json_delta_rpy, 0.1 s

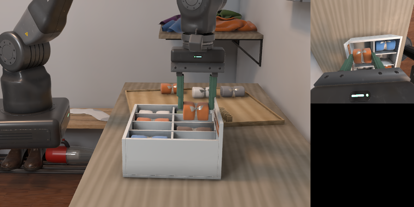R 515 -398 165, 0 0 -100, -99 13 0, 55. Base. Camera 363 -1267 419, 7 96 -28, 100 -7 0

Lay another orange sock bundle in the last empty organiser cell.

{"arm": {"position": {"x": 0.1, "y": 0.0, "z": -15.4}, "grip": 0.43}}
